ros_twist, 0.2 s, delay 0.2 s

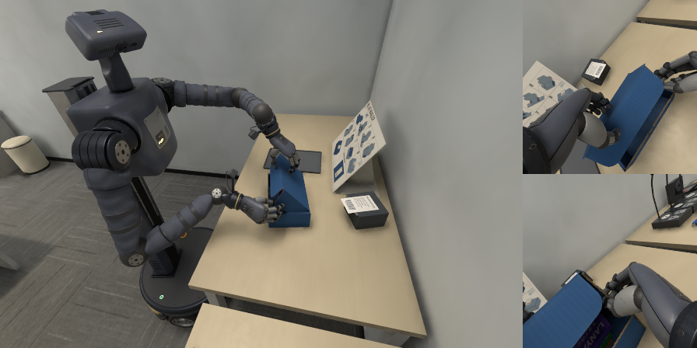R 534 -152 115, 82 43 -37, 47 -88 0, 1, tips 15 37 124, 21 54 125, 4 52 125, -12 55 121, -27 50 109. L 547 -11 177, -12 6 -99, -90 42 13, 43, tips 16 -25 124, 20 -84 126, 4 -81 124, -12 -86 121, -27 -87 109. Base. Camera 513 -735 721, -5 79 -62, 100 2 -6

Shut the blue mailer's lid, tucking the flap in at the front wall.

right_twist: {linear: {x: 0.000, y: 0.000, z: 0.000}, angular: {x: 0.00, y: 0.00, z: 0.00}}
right_gripper: {position: 0.000}
right_thumb: {thumb_x: 0.000, thumb_y: 0.000, thumb_z: 0.000}
right_index: {index_x: 0.000, index_y: 0.000, index_z: 0.000}
right_middle: {middle_x: 0.000, middle_y: 0.000, middle_z: 0.000}
right_ring: {ring_x: 0.000, ring_y: 0.000, ring_z: 0.000}
right_little: {little_x: 0.000, little_y: 0.000, little_z: 0.000}
left_twist: {linear: {x: 0.006, y: 0.004, z: -0.015}, angular: {x: -0.18, y: -0.41, z: -0.04}}
left_gripper: {position: 0.041}
left_thumb: {thumb_x: -0.001, thumb_y: 0.017, thumb_z: 0.002}
left_index: {index_x: -0.002, index_y: -0.024, index_z: 0.001}
left_middle: {middle_x: 0.000, middle_y: -0.005, middle_z: 0.001}
left_ring: {ring_x: 0.000, ring_y: 0.000, ring_z: 0.000}
left_little: {little_x: 0.000, little_y: 0.000, little_z: 0.000}
cmd_vel: {linear: {x: 0.000, y: 0.000}, angular: {z: 0.00}}
